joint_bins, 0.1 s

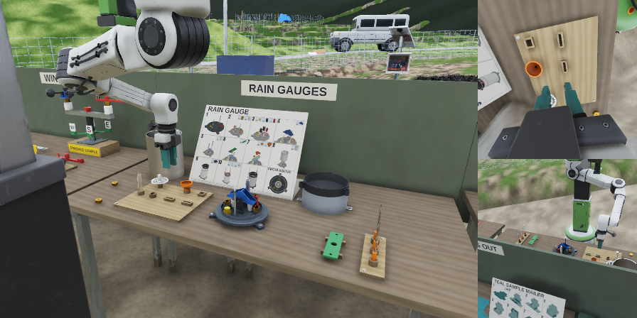R joints -82 81 113 84 -83 -67 87, 713 294 143, -1 0 -100, -100 6 1, 30. Torso joints 543. Base. Camera -235 -360 548, 88 35 -33, 37 -93 0

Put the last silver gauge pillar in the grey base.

125 126 126 114 125 127 145 82 129 128 128 128
